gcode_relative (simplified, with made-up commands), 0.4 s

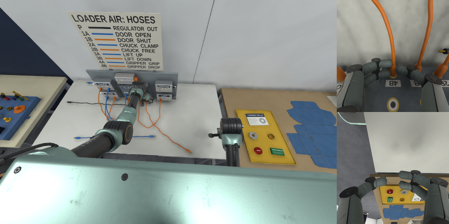R 320 -306 127, 2 -26 -96, 100 9 0, 22, tips 0 -20 130, 12 19 131, -12 19 131. L 632 205 48, 24 -1 -97, 6 100 0, 6, tips 0 13 130, 12 -9 130, -12 -11 131. Base. Camera 114 3 787, 50 3 -86, 6 -100 0

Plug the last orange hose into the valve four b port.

T1 G91 G1 X0.0 Y0.0 Z0.0 A0.0 B0.0 C0.0 S22.4
T2 G91 G1 X2.3 Y0.8 Z-0.1 A0.0 B0.0 C0.0 S0.0
M100 (base) -0.3 -0.2 0.0
